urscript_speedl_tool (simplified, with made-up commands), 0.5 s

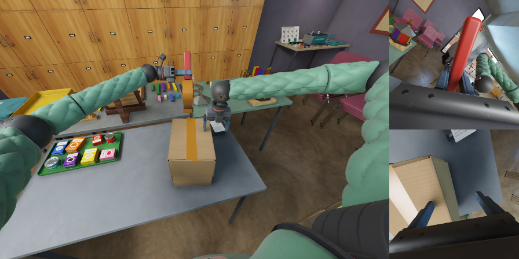R 106 507 546, -3 100 0, 100 3 4, 100. L -26 300 739, 100 1 4, 4 -52 -85, 23. Base. Camera 751, 0 68 73, 100 0 0

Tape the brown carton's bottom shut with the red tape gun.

right: speedl(in_tool([-0.001, -0.001, -0.001, 0.00, 0.00, 0.00]), a=5)
right: rq_move(24)
left: speedl(in_tool([-0.090, 0.200, -0.058, -0.01, 0.01, 0.19]), a=5)
left: rq_move(255)
set_base([0.000, 0.000, 0.000])
